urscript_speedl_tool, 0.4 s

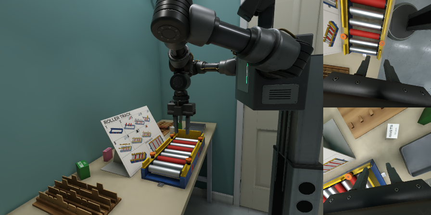R 105 321 1129, -10 99 4, 62 3 79, 50. L 77 228 669, 0 100 0, 89 0 -46, 40. Base. Camera 452, -1 18 98, 100 5 0

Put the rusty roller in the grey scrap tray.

speedl(in_tool([0.250, 0.101, 0.026, 0.01, 0.12, -0.25]), a=5) # right
rq_move(139) # right
speedl(in_tool([-0.045, -0.029, -0.158, 0.00, 0.00, 0.00]), a=5) # left
rq_move(163) # left
set_base([0.000, 0.000, 0.000])
